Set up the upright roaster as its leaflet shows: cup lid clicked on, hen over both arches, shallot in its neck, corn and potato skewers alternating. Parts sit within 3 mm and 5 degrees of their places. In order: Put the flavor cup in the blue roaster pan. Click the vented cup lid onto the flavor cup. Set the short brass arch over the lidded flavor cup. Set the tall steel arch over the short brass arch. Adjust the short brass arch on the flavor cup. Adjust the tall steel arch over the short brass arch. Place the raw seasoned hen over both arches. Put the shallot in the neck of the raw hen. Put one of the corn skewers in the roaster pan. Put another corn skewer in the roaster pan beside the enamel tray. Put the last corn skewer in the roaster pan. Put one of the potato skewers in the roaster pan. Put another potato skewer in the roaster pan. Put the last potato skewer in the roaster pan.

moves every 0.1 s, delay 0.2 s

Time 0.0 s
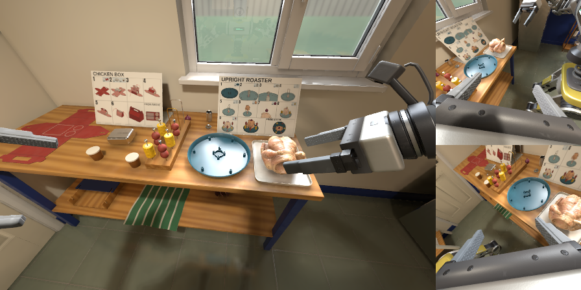C541 R540552304441568544568511573110e624549244 L434544284581550531520527406110e384572221 E506541

hold
R500497500 L500497500
R500490500e500491501 L500490500e499490501
R500482500e500483500 L500482500e500482500
R500478500e500478500 L500478500e500478500
R500479500e500479500 L500479500e500479500
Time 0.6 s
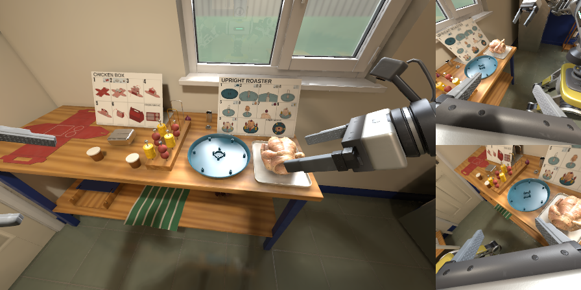C541 R540551304441568544568511573110e624548244 L434543284581550531520527406110e384571221 E506541

R500484500e500480498 L500483500e502482498
R500492500e501488497 L500491500e502490498
hold
hold
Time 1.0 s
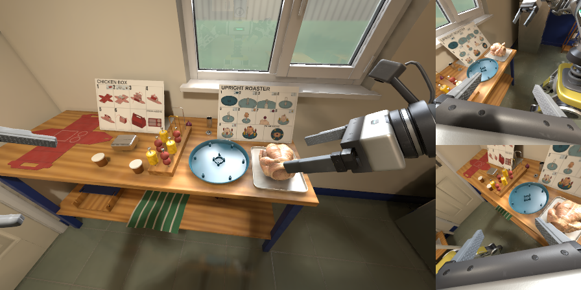C541 R540552304441568544568512573110e624549244 L434544284581550531520527406110e384572221 E506541

hold
hold
R500499500
B500500503
B500500511
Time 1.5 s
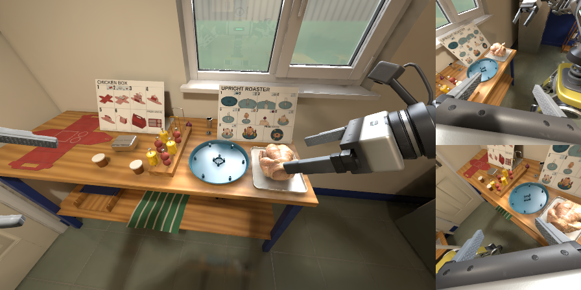C541 R540552304441568544568511573110e624548244 L434544284581550531520527406110e384572221 E506541

B500500521
B500500531
R499500500 B500500540
L499500499 B500500549
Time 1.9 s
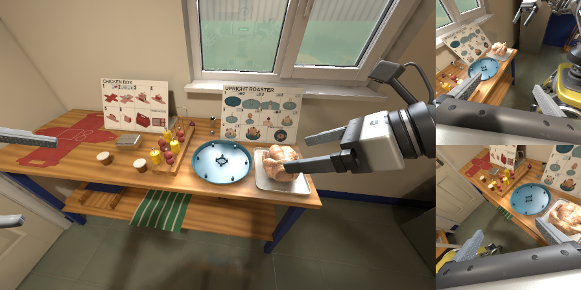C541 R540552304441568544568511573110e624548246 L434544284581550531520527406110e384572219 E506541

B500500557
B500500563
B500500568
B500500572
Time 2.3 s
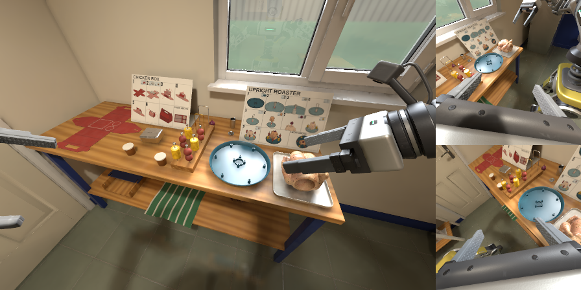C541 R539552304441568544567511573110e624548244 L434544284581550531520527406110e385572221 E506541

B500500576
R499500500 B500500578
B500500578
B500500577
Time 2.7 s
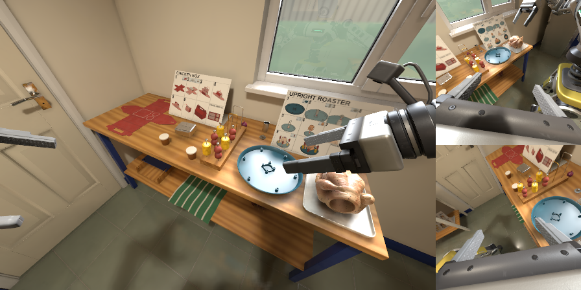C541 R539552304441568544568512573110e623549248 L434544284581550531520527406110e385572217 E506541

B500500575
B500500572
B500500567
B500500562
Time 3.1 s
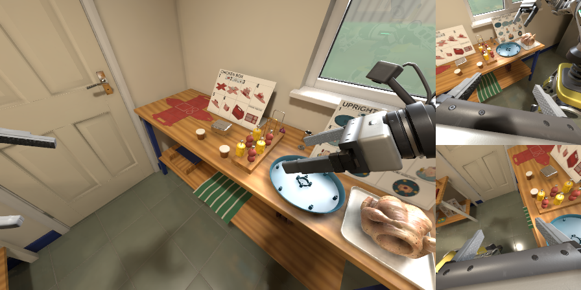C541 R539552304441568544567512573110e623549248 L434544284581550531520527406110e385572218 E506541

R501500500 B500500555
B500500547
B500500538
B500500530
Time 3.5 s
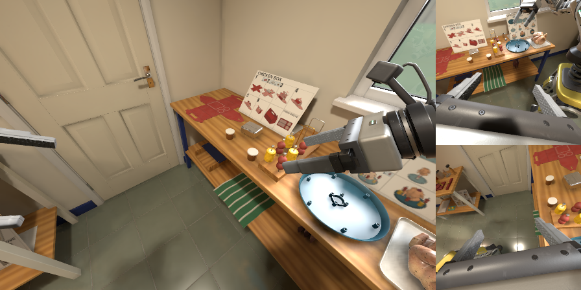C541 R539552304441568544568511573110e624549246 L434544284581550531520527406110e385572219 E506541

B500500520
L501500501 B500500510
R501499500 B503500502
B512500499
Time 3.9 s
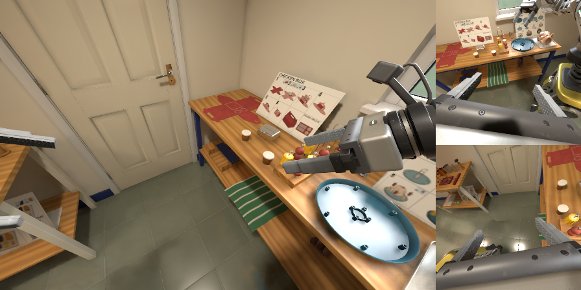C541 R539552304441568544568511573110e624549244 L434544284581550531520527406110e385572221 E506541

B524500500
B536500500
B546500500
R500501501 B554500500
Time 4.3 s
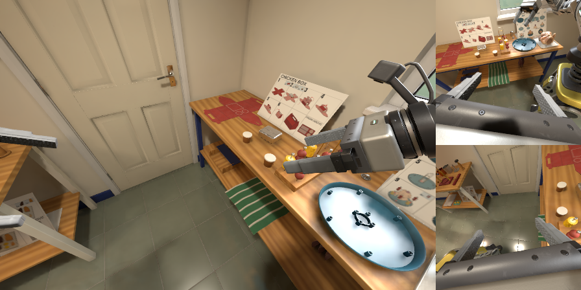C541 R540551304441568544568511573110e625548247 L434544284581550531520527406110e385572224 E506541

B559500500
B562500500
B563500500
B562500500
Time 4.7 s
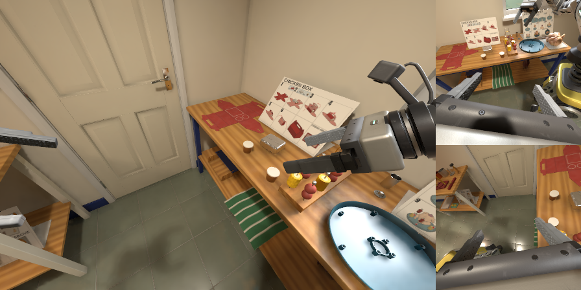C541 R540552304441568544568511573110e625548248 L434544284581550531520527406110e385572225 E506541

B558500500
B552500500
B544500500
B534500500
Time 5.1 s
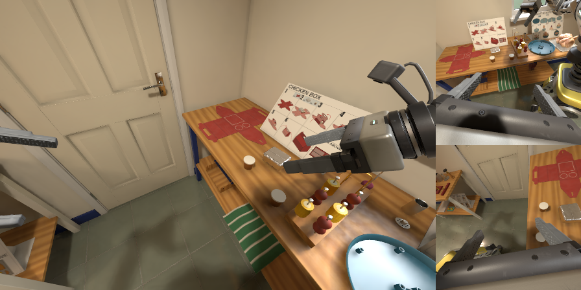C541 R540552304441568544568512573110e625548246 L434544284581550531520527406110e385572223 E506541

B523500500
B511500500
B502500498
B499500493
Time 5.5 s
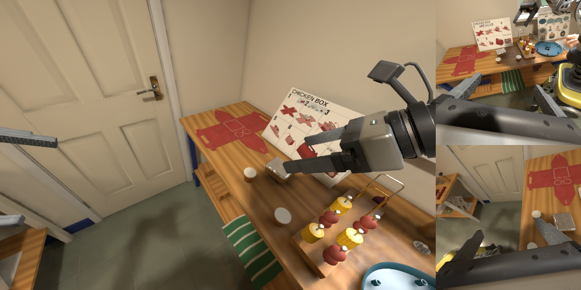C541 R540552304441568544568512573110e624548244 L434544284581550531520526406110e384572221 E506541

B500500486
B501500479
R501500500 B501500472
R501500499 B500500465
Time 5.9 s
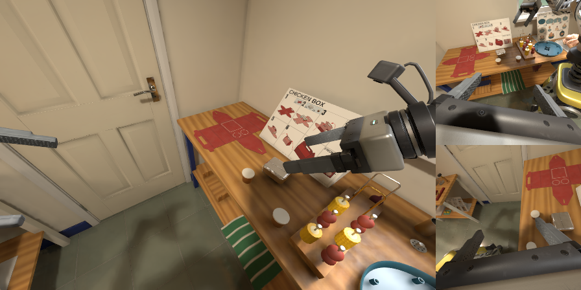C541 R540552304441568544568511573110e625548243 L434544284581550531520527406110e384572222 E506541

L501500500 B500500459
B500500453
B500500447
B500500442
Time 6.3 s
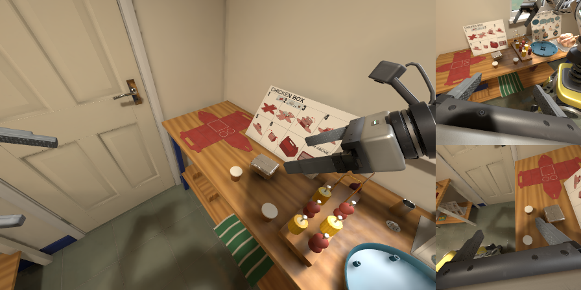C541 R540552304441568544568511573110e625548241 L434544285581550531520527406110e384572223 E506541

L500500500 B500500437
B500500433
B500500429
B500500426
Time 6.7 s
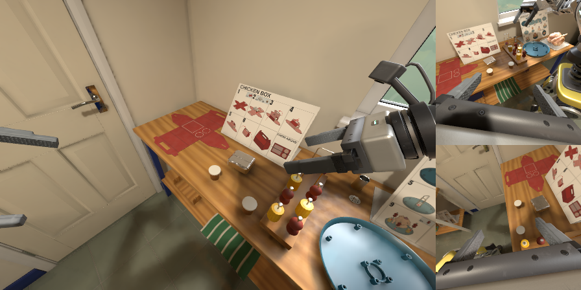C541 R540552304441568544568511573110e625548240 L434544285581550531520527406110e384572224 E506541

B500500423
R501500500 B500500421
B500500419
B500500418
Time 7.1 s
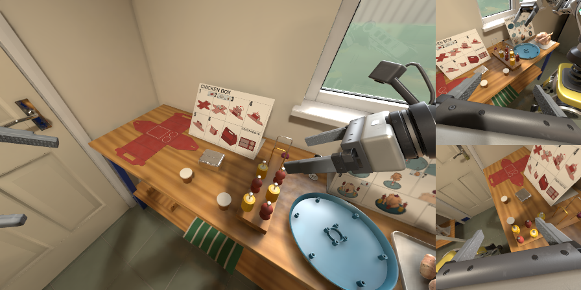C541 R540552304441568544568511573110e625548239 L434544285581550531520527406110e384572225 E506541

B500500418
B500500419
B500500420
B500500421
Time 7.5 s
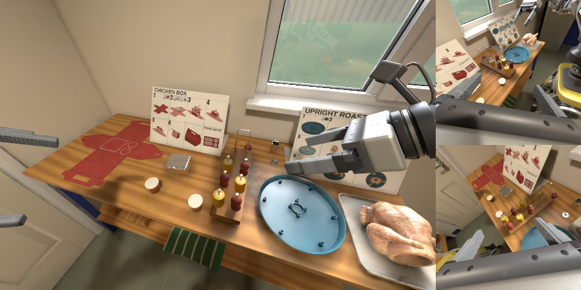C541 R540552304441568544568511573110e625548239 L434544285581550531520527406110e384572225 E506541

B500500422
B500500425
B500500429
B500500433
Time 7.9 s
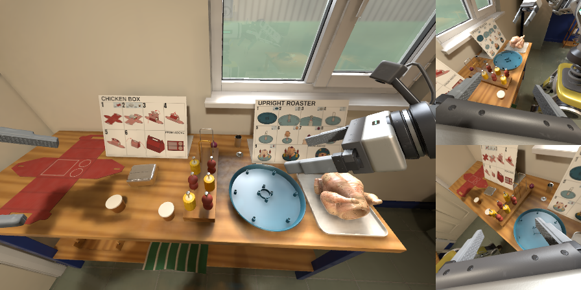C541 R540552304441568544568511573110e625548240 L434544285581550531520527406110e384572224 E506541

B500500437
B500500442
R499500500 B500500447
B500500453
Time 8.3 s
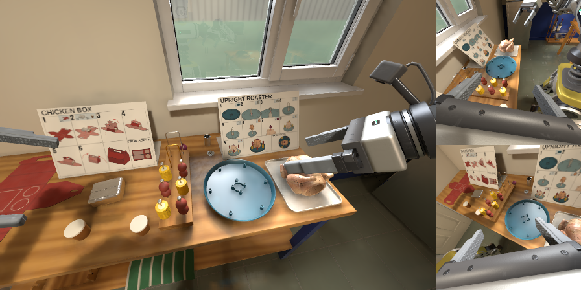C541 R540552304441568544568511573110e625548241 L434544285581550531520527406110e384572224 E506541

B500500459
B500500465
B500500471
B500500478
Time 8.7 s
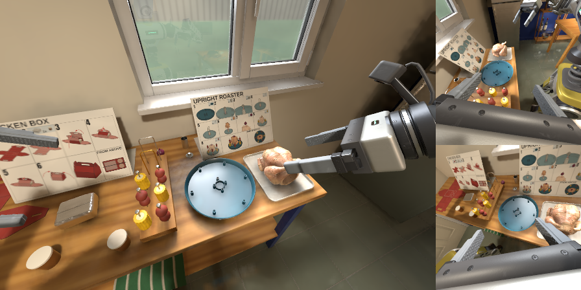C541 R540552304441568544568511573110e625548242 L434544285581550531520527406110e384572223 E506541

L499500499 B500500486
R499500500 B500500493
hold
hold
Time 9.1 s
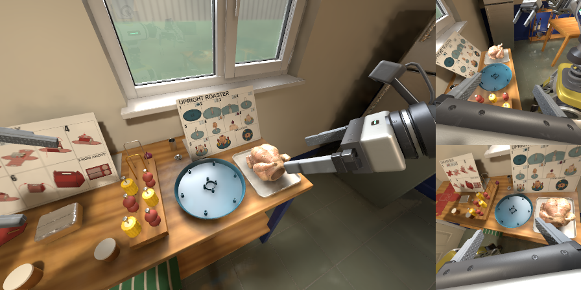C541 R540552304441568544568511573110e624548244 L434544284581550531520527406110e384572221 E506541

hold
hold
L503507507498499497460
L507516516495498494460
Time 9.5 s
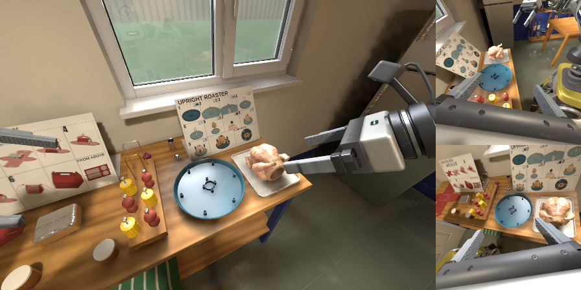C541 R540552304441568544568511573110e624548244 L434544284581550531520527406110e384572221 E506541

L511523524493497492460
L514528529492495490484
L518529532490495489500
L523527534489495489500
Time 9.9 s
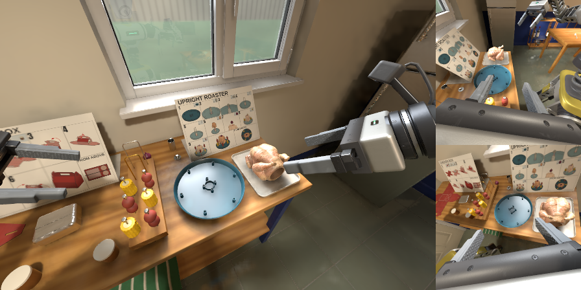C541 R540552304441568544568511573110e624548244 L439554294585543530527514405056e386574220 E506541

L529521534488495490500
L535513532487496491500e486487529
L540506529487497492500
L543502525487498494500
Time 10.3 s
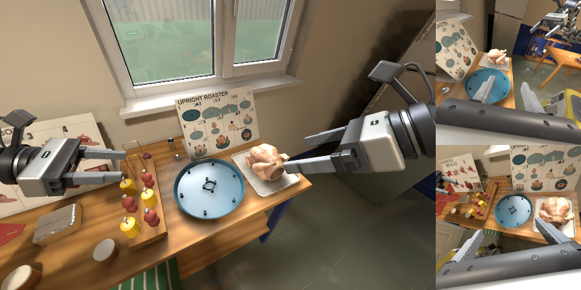C541 R540552304441568544568511573110e624548244 L452563309589535528533491406056e382571229 E506541

L541500519488499497500
L537499515489500499500
L535499512490500501500e506497542
L535500511490500502500e516510542
